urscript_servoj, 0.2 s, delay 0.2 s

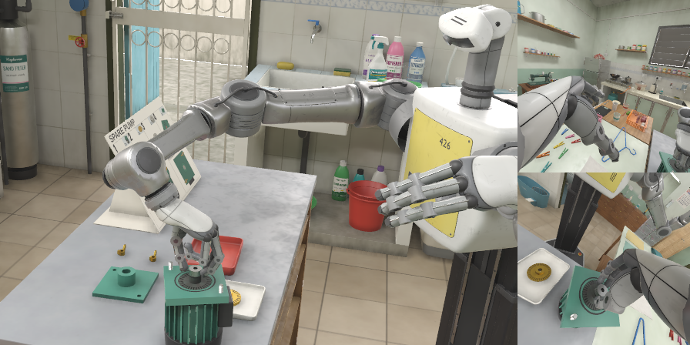R joints 90 24 -95 45 -40 93 61, 629 7 179, 0 -1 -100, -88 47 0, 27, tips 15 29 135, 26 72 136, 6 72 135, -11 44 71. L joints 13 63 56 122 -96 90 -125, 434 413 490, 53 -58 -62, -84 -43 -33, 104, tips 9 10 133, 25 -112 135, 7 -113 135, -11 -113 131. Torso joints 734. Base. Camera 856 1053 818, -29 -88 -38, -96 29 6
servoj([1.5674, 0.4117, -1.6538, 0.7838, -0.7066, 1.6307, 1.0686]) # right
rq_move(188) # right
set_thumb([0.015, 0.029, 0.135]) # right
set_index([0.026, 0.072, 0.136]) # right
set_middle([0.006, 0.072, 0.135]) # right
set_ring([-0.011, 0.044, 0.071]) # right
servoj([0.2256, 1.1047, 0.9835, 2.1356, -1.6795, 1.5733, -2.1738]) # left
rq_move(0) # left
set_thumb([0.009, 0.010, 0.133]) # left
set_index([0.025, -0.112, 0.135]) # left
set_middle([0.007, -0.113, 0.135]) # left
set_ring([-0.011, -0.113, 0.131]) # left
set_torso([0.734])
set_base([0.000, 0.000, 0.0000])

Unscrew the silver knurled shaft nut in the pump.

servoj([1.5639, 0.4139, -1.6494, 0.7834, -0.7014, 1.6288, 1.0672]) # right
rq_move(189) # right
set_thumb([0.015, 0.030, 0.135]) # right
set_index([0.026, 0.071, 0.136]) # right
servoj([0.2261, 1.1059, 0.9823, 2.1362, -1.6803, 1.5734, -2.1721]) # left
set_base([0.000, 0.000, -0.0005])
